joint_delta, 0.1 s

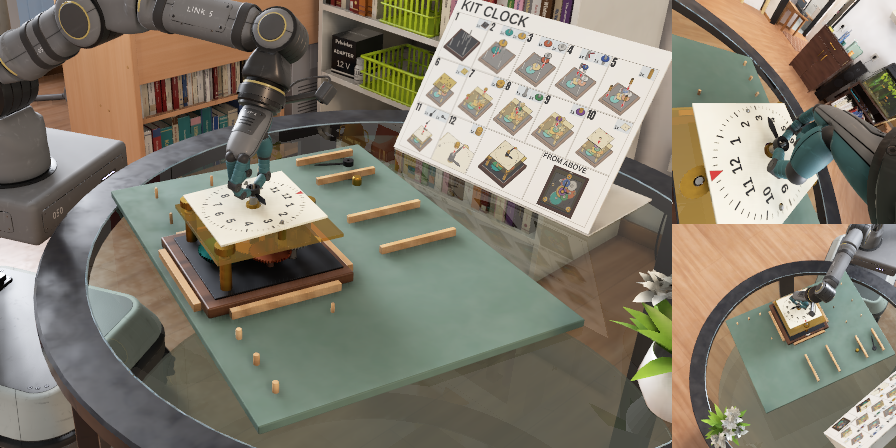R joints 6 49 0 45 -36 88 98, 587 -157 122, 4 1 -100, -19 -98 -2, 7, tips 15 25 90, 15 52 91, 5 37 54. Torso joints 229. Base. Camera 1010 -1084 649, -27 83 -49, 95 33 3

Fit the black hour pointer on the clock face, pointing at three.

R499499499519500486510493t500504499i500496498m500500500
